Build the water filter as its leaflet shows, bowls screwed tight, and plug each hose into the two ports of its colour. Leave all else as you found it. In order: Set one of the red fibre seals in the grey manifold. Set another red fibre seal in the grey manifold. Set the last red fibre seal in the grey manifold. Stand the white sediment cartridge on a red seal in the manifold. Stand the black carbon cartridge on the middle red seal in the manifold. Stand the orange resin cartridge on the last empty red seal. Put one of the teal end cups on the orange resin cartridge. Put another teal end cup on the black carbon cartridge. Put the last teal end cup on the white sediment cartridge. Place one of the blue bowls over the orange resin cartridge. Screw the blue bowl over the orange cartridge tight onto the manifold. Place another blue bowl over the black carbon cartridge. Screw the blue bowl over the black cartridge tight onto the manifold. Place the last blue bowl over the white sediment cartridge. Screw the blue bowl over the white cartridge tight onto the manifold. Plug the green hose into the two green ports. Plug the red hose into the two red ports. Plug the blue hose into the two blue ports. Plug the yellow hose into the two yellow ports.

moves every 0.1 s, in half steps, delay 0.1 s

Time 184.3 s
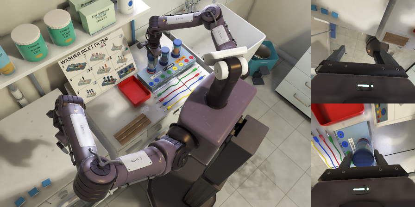C559 R508794505498600499448500586065e576694487 L431750352500600499560500580110e473662292

R502498499502440499475e488498497
R502498499500444500500
R504500499500462500500
R502500501500480500500
hold
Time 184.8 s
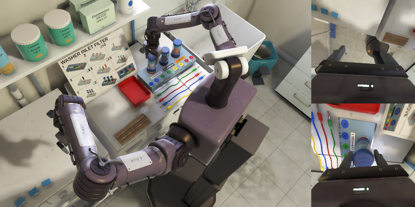C559 R508794505500600500419500558057e574693486 L431750352500600499560500580110e473661292

hold
hold
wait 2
R502500499500542500500
R502500499500582500500
R502500499500592500500
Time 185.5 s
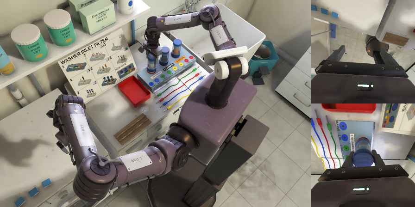C559 R508794505500600500432500574054e574693486 L431750352500600499560500580110e473661292

R502500499500594500500
R502500499500594500500
R502500499500594500500e499514502
R502500499500594500500
R501500498500594500500
